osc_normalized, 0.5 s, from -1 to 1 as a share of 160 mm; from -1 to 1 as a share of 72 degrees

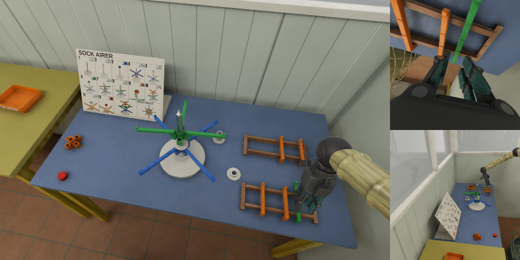R 580 -617 830, -36 -2 -93, 7 -100 0, 30. Camera 273 -302 1552, 58 14 -80, 25 -97 1

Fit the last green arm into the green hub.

[0.004, 0.000, -0.260, 0.000, 0.000, 0.000, 0.47]
